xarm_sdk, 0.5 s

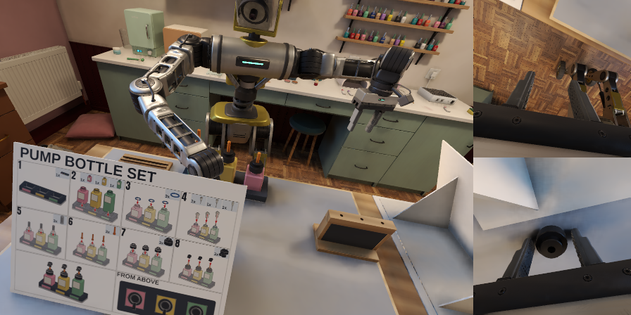R 558 -122 27, 0 0 -100, -17 -99 0, 57. L 300 360 223, 0 0 -100, 2 -100 0, 52. Base. Camera 899 -98 533, -78 9 -62, 2 99 11
right.set_servo_cartesian([557.5, -122.2, 26.6, 179.9, 0.0, -9.8])
right.set_gripper_position(439)
left.set_servo_cartesian([300.1, 359.8, 222.8, 180.0, -0.1, 0.9])
left.set_gripper_position(402)
base.move(0.0, 0.0, 0.0)

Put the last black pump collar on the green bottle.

right.set_servo_cartesian([557.3, -121.9, 26.0, 179.9, 0.0, -9.8])
right.set_gripper_position(267)
left.set_servo_cartesian([300.1, 359.9, 223.0, 180.0, -0.1, 0.9])
